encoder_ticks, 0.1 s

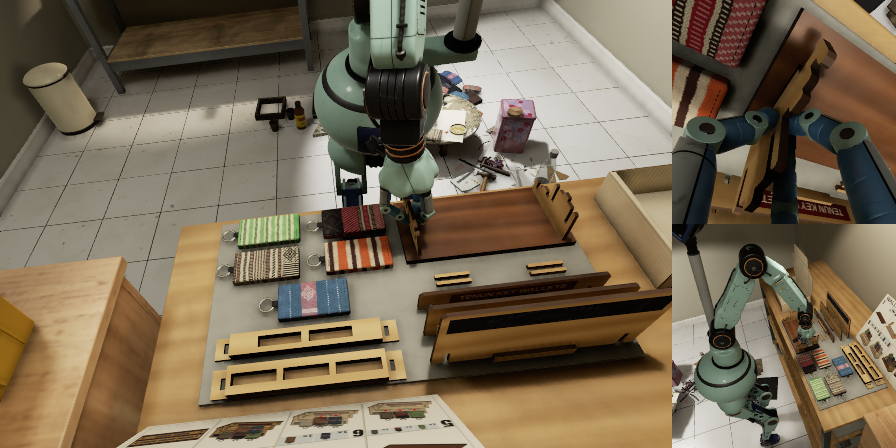R joints 6 21 125 20 26 -114, 385 -9 62, 4 13 -99, 0 99 13, 0, tips 0 -12 146, 5 3 145, -5 4 145. Torso joints 285. Base. Camera 845 -143 612, -65 -1 -76, 9 99 -8
2118,2287,3472,2276,2347,752,0,0,-12,146,5,3,145,-5,4,145,285,0,0,2048

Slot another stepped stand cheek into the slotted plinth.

2126,2275,3498,2342,2316,691,29,0,13,129,-23,-13,119,23,-14,119,285,0,0,2048
